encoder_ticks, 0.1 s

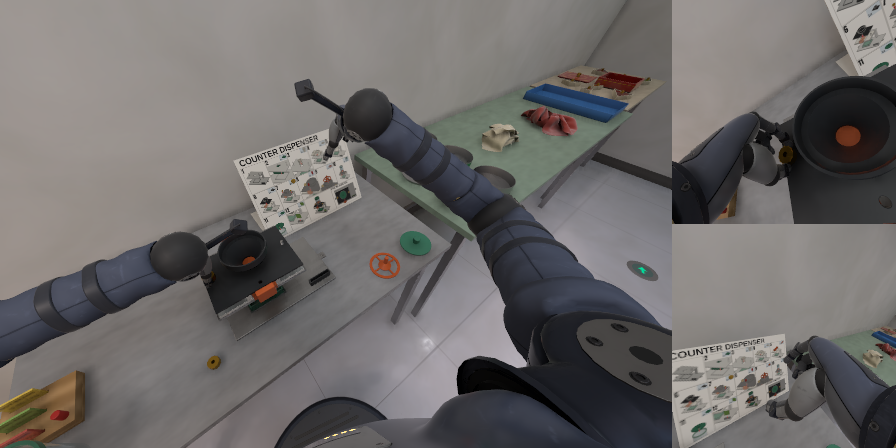R joints 63 39 -43 114 25 -95 82, 627 -205 380, 45 21 -87, 79 -54 29, 43, tips 15 7 124, 15 87 125, 6 44 74, -10 40 66, -22 39 59. L joints 71 39 -84 119 38 -101 100, 502 151 173, -1 1 -100, -90 -43 0, 8, tips 6 -31 124, 24 -62 126, 6 -45 70, -10 -42 62, -22 -40 56. Torso joints 690. Base. Head -21 47. Camera 125 -29 661, 64 -24 -73, -35 -94 0
2764,2494,1558,3340,2332,970,2977,43,15,7,124,15,87,125,6,44,74,-10,40,66,-22,39,59,2853,2494,1094,3404,2479,904,3185,8,6,-31,124,24,-62,126,6,-45,70,-10,-42,62,-22,-40,56,690,0,0,2048,1812,2581

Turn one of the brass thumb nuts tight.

2765,2494,1558,3339,2332,969,2978,43,15,7,124,14,87,125,6,44,73,-10,40,66,-21,39,59,2853,2496,1094,3404,2481,905,3184,0,9,-51,121,22,-43,121,6,-45,69,-10,-42,62,-21,-40,55,690,0,0,2048,1812,2581
